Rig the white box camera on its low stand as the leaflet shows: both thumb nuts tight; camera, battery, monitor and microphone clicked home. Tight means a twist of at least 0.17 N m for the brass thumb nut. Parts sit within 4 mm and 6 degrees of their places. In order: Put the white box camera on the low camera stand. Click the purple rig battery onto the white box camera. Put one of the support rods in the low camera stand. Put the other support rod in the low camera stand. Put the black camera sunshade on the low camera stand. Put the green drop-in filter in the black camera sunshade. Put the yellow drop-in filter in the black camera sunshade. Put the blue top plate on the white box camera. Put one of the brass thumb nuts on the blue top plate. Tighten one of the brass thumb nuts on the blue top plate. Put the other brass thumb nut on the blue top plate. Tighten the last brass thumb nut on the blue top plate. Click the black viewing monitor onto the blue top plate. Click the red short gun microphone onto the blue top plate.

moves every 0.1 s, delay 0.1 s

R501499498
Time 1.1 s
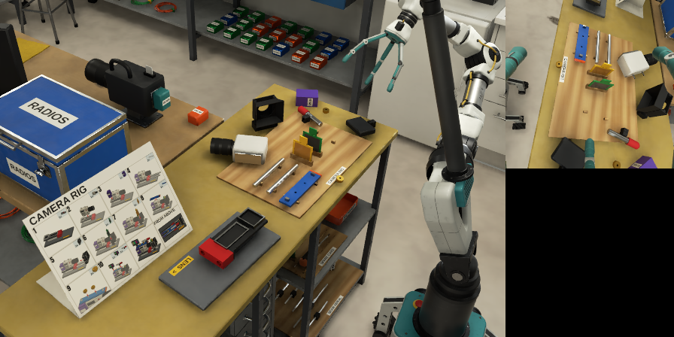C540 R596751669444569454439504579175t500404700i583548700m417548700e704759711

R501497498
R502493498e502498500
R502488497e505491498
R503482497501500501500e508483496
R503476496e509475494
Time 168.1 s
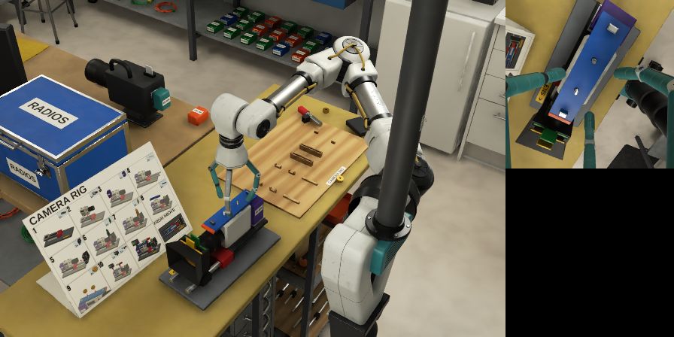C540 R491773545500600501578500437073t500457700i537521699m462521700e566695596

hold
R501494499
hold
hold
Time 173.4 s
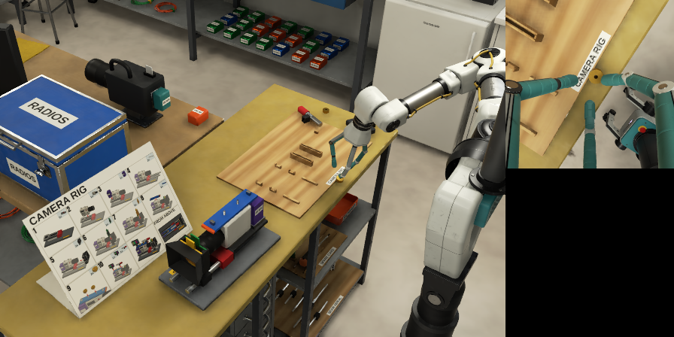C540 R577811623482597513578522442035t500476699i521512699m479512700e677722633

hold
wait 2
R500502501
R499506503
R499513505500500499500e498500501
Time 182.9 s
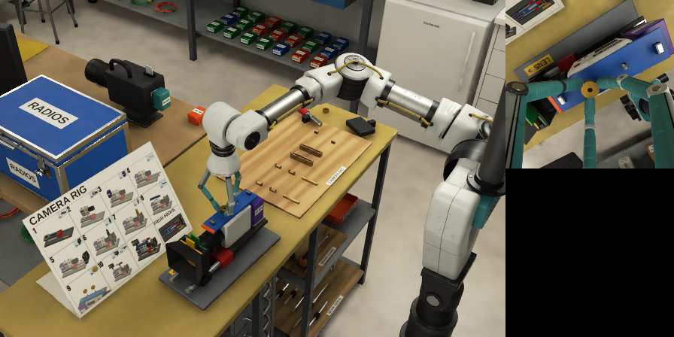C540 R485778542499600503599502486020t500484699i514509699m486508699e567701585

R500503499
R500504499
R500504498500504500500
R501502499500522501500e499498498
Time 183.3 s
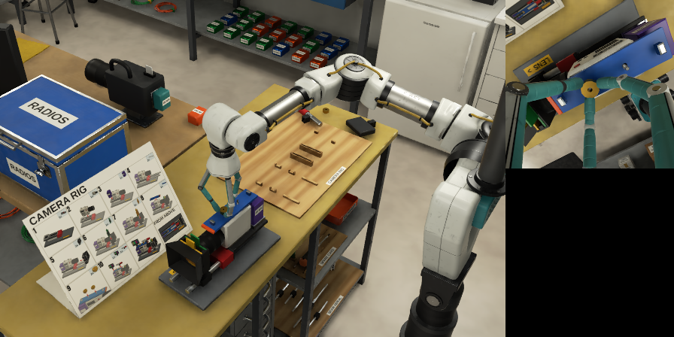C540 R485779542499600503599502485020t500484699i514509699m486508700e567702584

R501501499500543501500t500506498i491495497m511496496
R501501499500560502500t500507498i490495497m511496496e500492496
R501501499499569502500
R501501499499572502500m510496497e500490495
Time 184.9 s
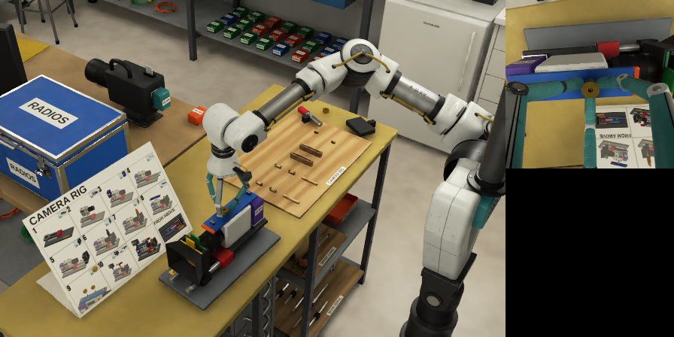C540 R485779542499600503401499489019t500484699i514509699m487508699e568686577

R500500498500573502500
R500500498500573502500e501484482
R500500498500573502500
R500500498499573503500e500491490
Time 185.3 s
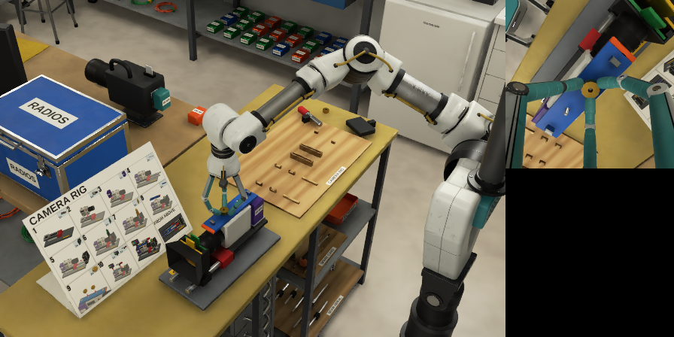C540 R485779542499600503422498563019t500484699i514509699m487508700e569681571

R499500498499573503500
R500500498499572503500e500499499
R499500499499572502500
R500500499499573502500
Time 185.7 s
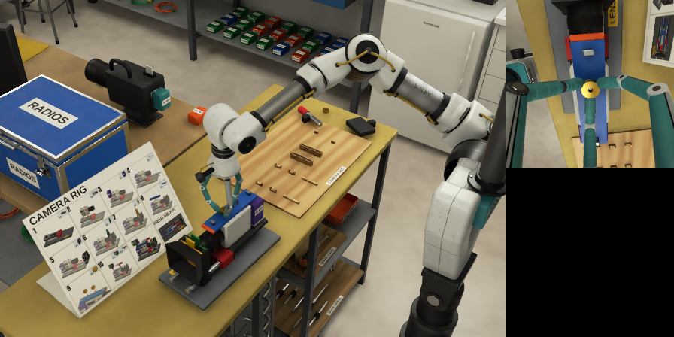C540 R485780542499600503489497599019t500484699i514509699m487508699e569679570

R499500499500570502500
R500500499500551502500
R500500499500530501500
hold
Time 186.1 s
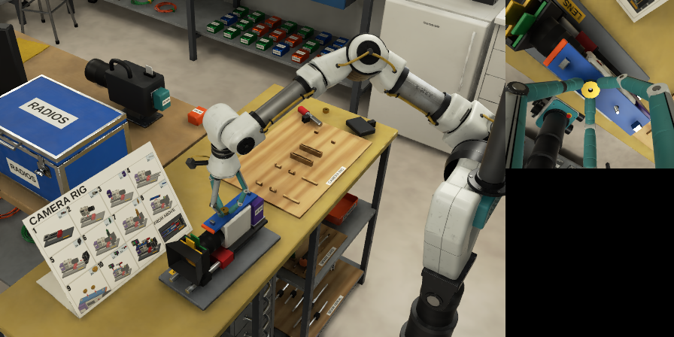C540 R485780542499600503548498588019t500484699i514509699m487508699e569677566

hold
hold
hold
R500501500499500499500t500505499i492497498m508496497
R500501500498496499500t500502499i497499499m503499499
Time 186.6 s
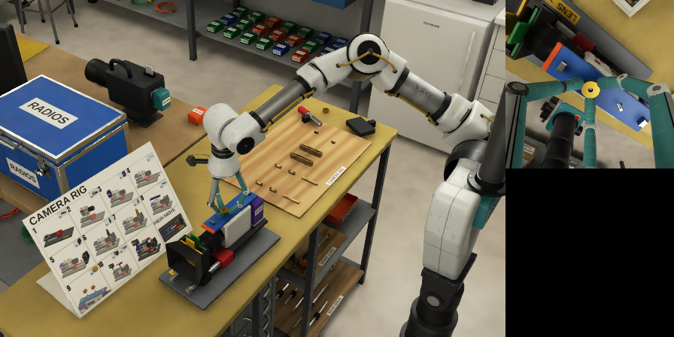C540 R485780542499600502552499585019t500484699i514509699m487508699e569677566

R500501501498477498500t500499500i501500500m499500500
R501501500499456499500t500499500i501501500m499501500
R501501500500438499500t500498500i502501500m499501500e497519519
R500500500500430500500t500498500i502501500m499502500
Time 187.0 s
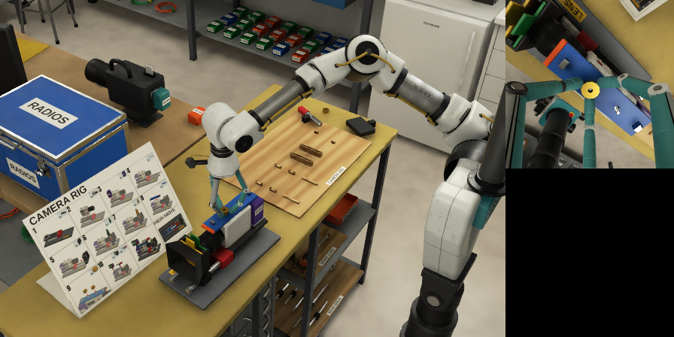C540 R485780542500600501528499596023t500483699i516510699m485509700e569681571

R501499499500427500500t500497500i502501500m498501500e498519518
R501499499500426500500
R501499499500426499500m497501500e498519514
R500499498500426499500i501500500
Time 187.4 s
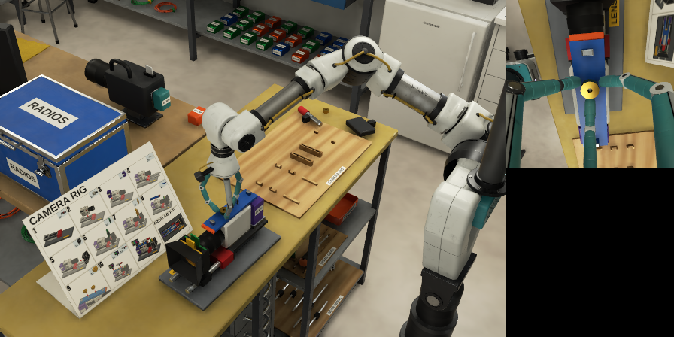C540 R485780542500600500452500588028t500479699i518511699m483510700e568686577

R500499498500426499500t500499501e497519510
R500499498500426500500
R501499499500426500500e498517510
R501499499500426500500
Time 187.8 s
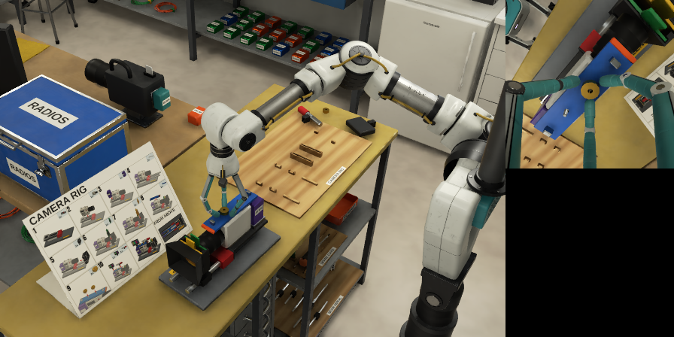C540 R485780542500600501404500527031t500478700i519511699m481511700e568692580

R500499499500426500500e498516507
R500499498500426499500
R500500498500426499500e498515504
R500499498500426500500
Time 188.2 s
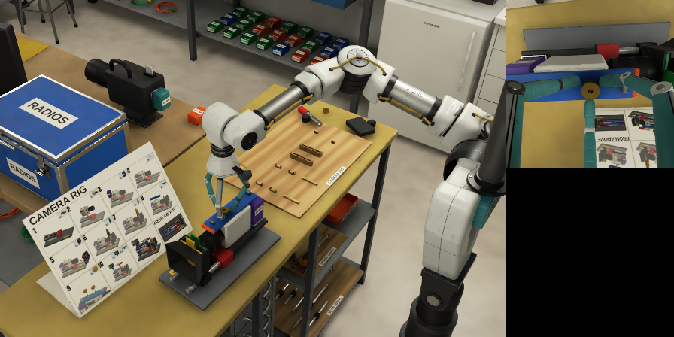C540 R485780542500600500414500450031t500478700i519511699m481511700e567697583

R501500498500426500500
R501499499500426500500e498513504
R501499499500426500500
R500499499501426500500
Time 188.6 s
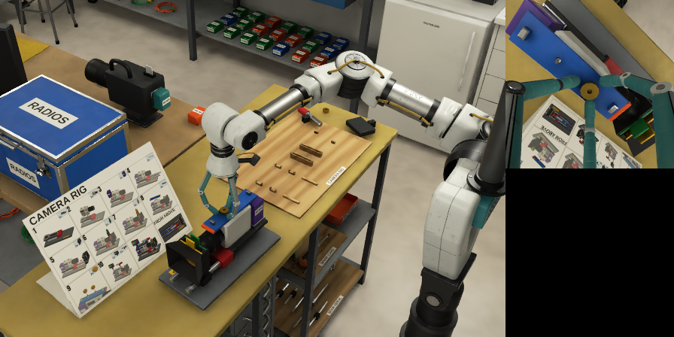C540 R485780542500600500476500403031t500478700i519511699m481511700e567701584

R500499498501426500500e497513501
R500500498501426500500
R500499498500426500500e498510501
R501499498500426499500
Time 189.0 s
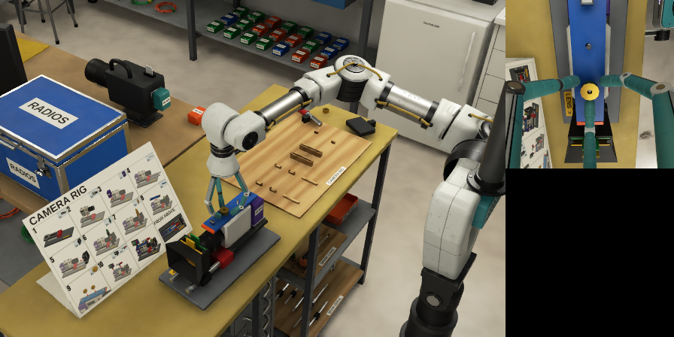C540 R485780542500600501553501415031t500478700i519511699m481511700e567704585

R501499499500426499500e500507501
R501499499500426500500t500504500i498499500m503498500
R500500498500426500500t500506500i496498500m505497500
R500500498500429500500t500506500e498509500
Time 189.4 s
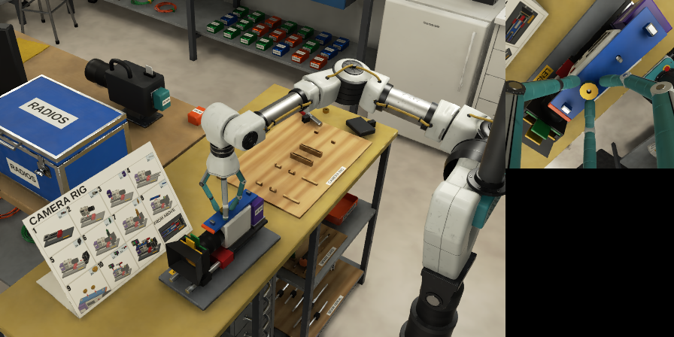C540 R485780542500600500598500478027t500481700i518510699m483510700e566707586

R500499499500448500500t500501500i496498500m503498500
R501499498500473500500t500504498i497498499m505497498
R501499498500510500500t500508497i492495497m511495496
R501499498500541500500t500510497e500495498
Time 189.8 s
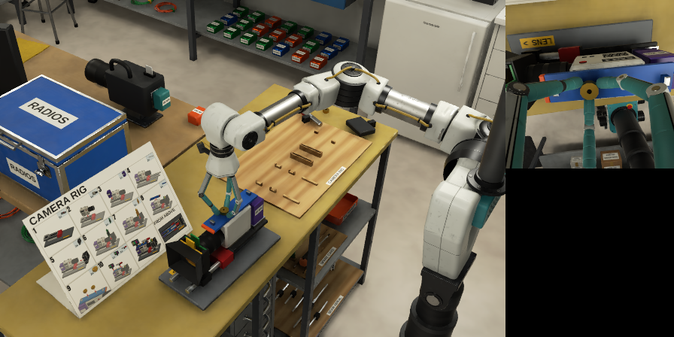C540 R485780542500600500595500530021t500483700i514508699m485507699e566708586

R501499499500562500500i492496497
R501498499501572500500i491497497m509494497
R501499499501575500500t500507498i491498497m507494497e501491497
R501499499501576500500t500508498i491498497m508493497
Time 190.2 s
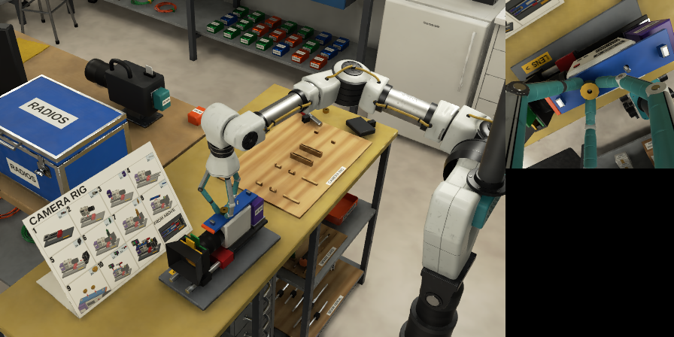C540 R485780542500600500595500469019t500484699i514507699m486509699e566706586

R501498498500577501500
R501498498500577501500m509493496e500491497
R501498498500577501500
R501499499500577500500e500489495
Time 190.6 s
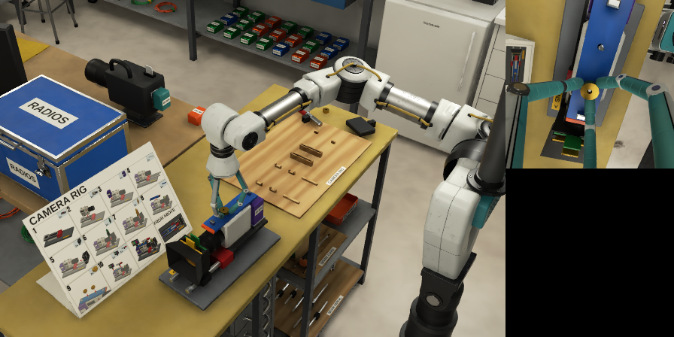C540 R485780542500600500541500409019t500484699i514508699m486509699e567703585

R501498498500577500500
R500498499500577500500e501487494
R500498498500577500500
R500498499500577500500
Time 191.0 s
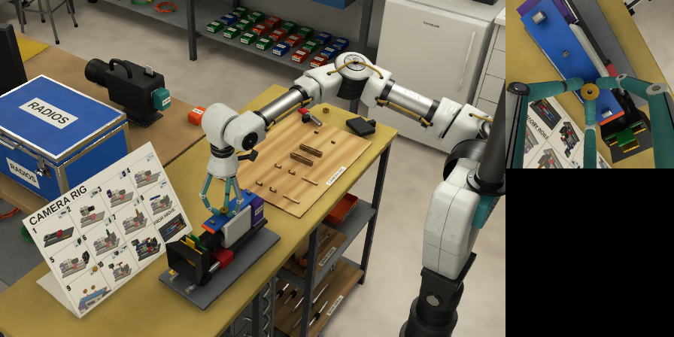C540 R485780542500600500461500408019t500484699i514508699m486509699e567699584

R500498498500577500500i490497497e501487493
R501498499500577501500
R501498499501577501500e501483491
R501499499501577500500
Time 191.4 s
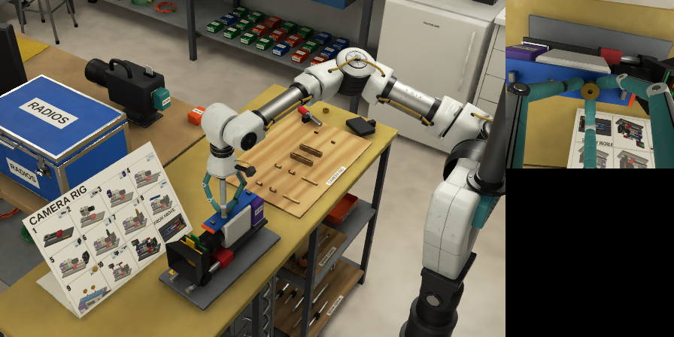C540 R485780542500600500406500467019t500484699i514508699m486509699e568694582

R500498499500577500500e500485489
R500498499500577500500
R500498499500576501500e501483488
R501498499501576501500i489498497
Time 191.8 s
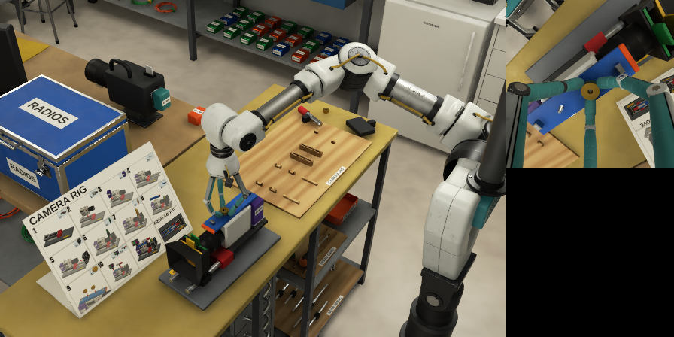C540 R485780542501600500412500547019t500485699i514508699m486509699e568690579

R501498499501577501500e500483485
R501498499500577500500
R501498500500577500500e500483482
R501498500500577500500
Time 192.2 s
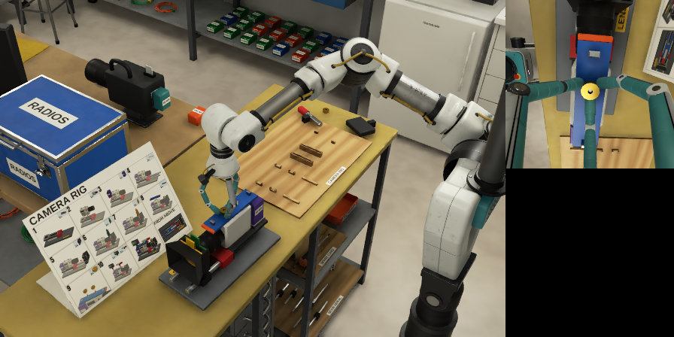C540 R485780542500600500475500597019t500485699i514508699m486509699e568684574

R501498500501577500500
R501498499501573501500e500484478
R502498499501554501500
hold
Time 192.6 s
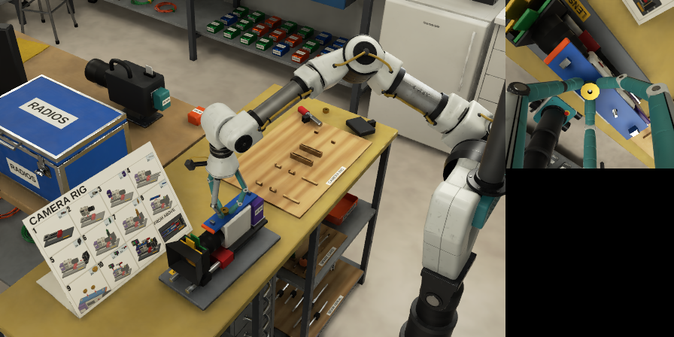C540 R485780542500600500553500585019t500484699i514508699m486509699e569678568

R502498499500513500500
hold
hold
hold
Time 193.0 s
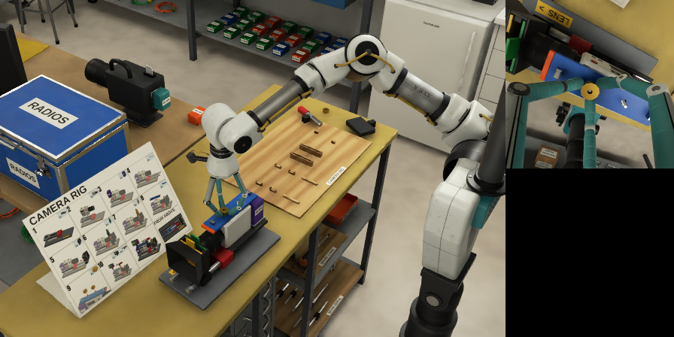C540 R485780542500600500567500574019t500484700i514508699m486508699e569678567

Rt500506498i492499498m507495498
R502498499500497500500t500502499i497500499m502498499
R503498499500478500500t500499500i501500500m499500500
R502498499500455500500t500499500i501501500m499501500e498512513
R502498499500437500500t500499500i501501500m498501500
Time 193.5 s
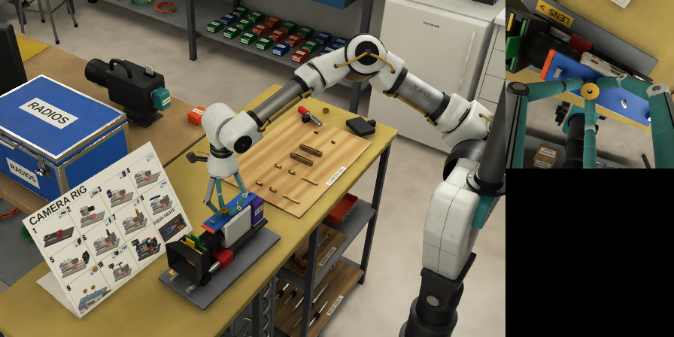C540 R485780542500600500559500581022t500483700i515509699m485509699e569679569

R501498500500428500500t500498500i502501500m498502500e498519519
R501499499500425499500t500497500i503501500m498501500
R501499499500424500500e497521518
R501499499500424500500t500498500
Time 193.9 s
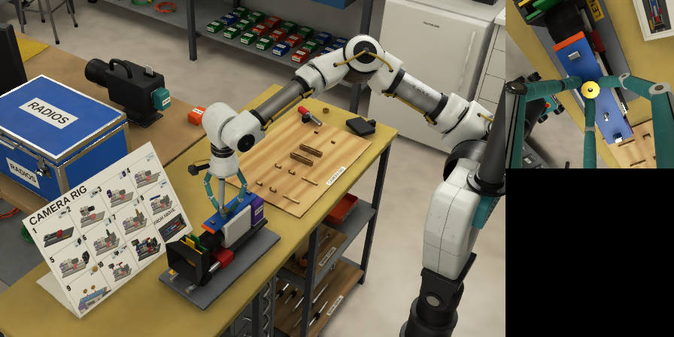C540 R485780542500600500487500599028t500480700i518511699m483510699e569684575

R500499499500424500500m499500500e497520514
R500499499500424500500
R500500498500424499500e497519509
R501500498500424499500
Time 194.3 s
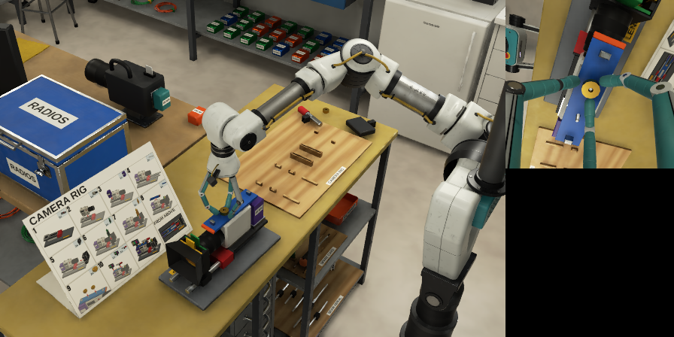C540 R485780542500600500419500558030t500478700i518511699m482510699e568690579

R501499499500424500500e497517508
R501499499500423500500
R500499499500423500500e498515506
R500499498500423500500
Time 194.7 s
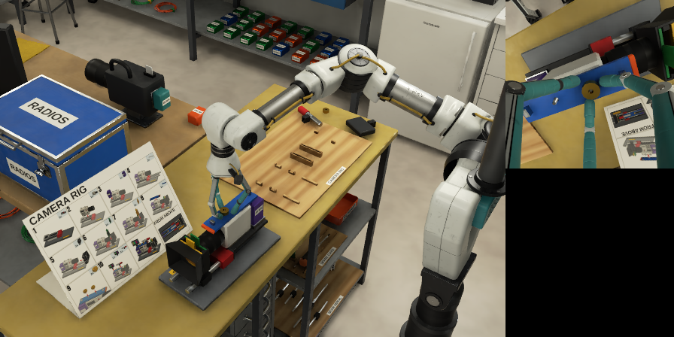C540 R486780542500600500402500480030t500478700i518511699m482510699e568695582

R500499498500424500500
R501499498500424500500e497516505
R501499499501424500500
R500499499501424500500e498512502
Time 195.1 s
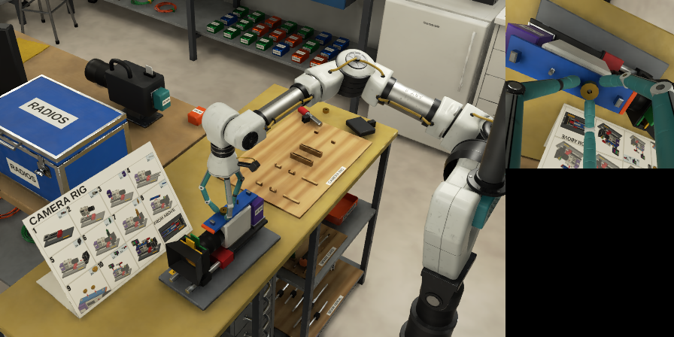C540 R486780542500600500448500414030t500478700i518511699m482510699e567700584

R500500498501423500500
R500499498500423499500e498513501
R500500498500423499500
R500499499500424500500e498509501
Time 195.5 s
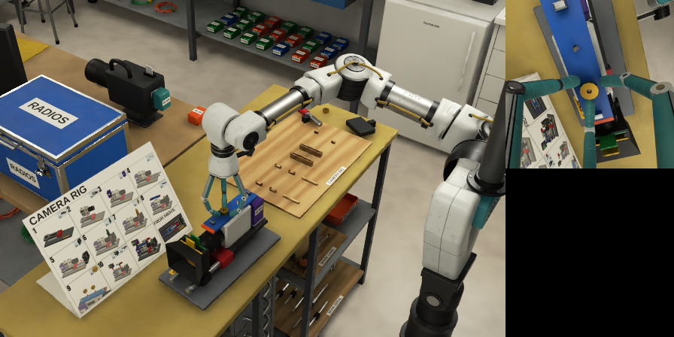C540 R486780542500600500528500404030t500478700i518511699m482510699e567704585

R501499498500424500500
R501499499500424500500
R501499499500424500500t500503500i498499500m502499500e498510501
R500499499500424500500t500506500i496498500m504498500
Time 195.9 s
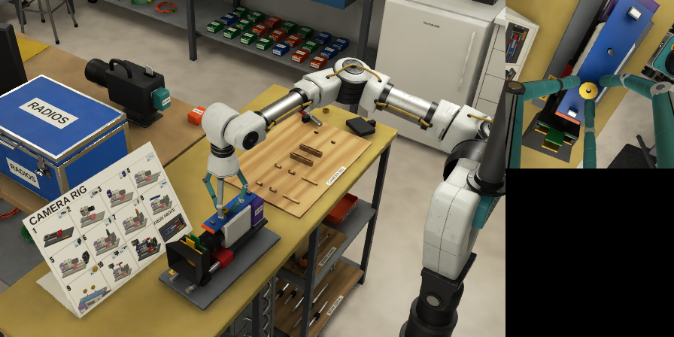C540 R486780542500600500589500455030t500479700i518511699m482510699e567707586

R500499498500427500500i496498500m504498500e499506500
R500499498500446500500t500501500i496498500m504498500
R501499498500472500500t500505498i496498498m504498498
R501499498500510500500t500509497i492495497m509495497
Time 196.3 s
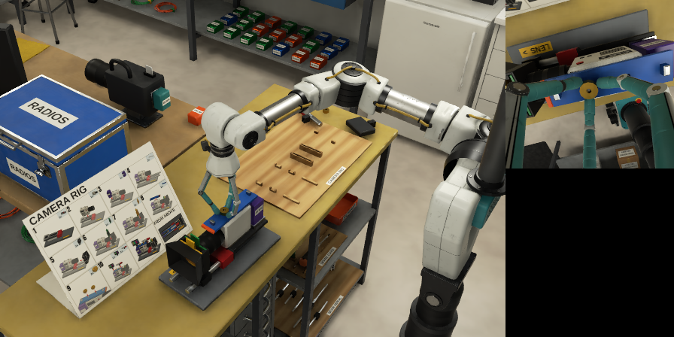C540 R485780542500600500597500524022t500482700i514509699m485508700e566708586

R501499498501541500500t500510497m509496497
R501499498501562500500t500509497e500494497
R501499498501572500500i491497497m507494497
R501499499500575501500e500491498
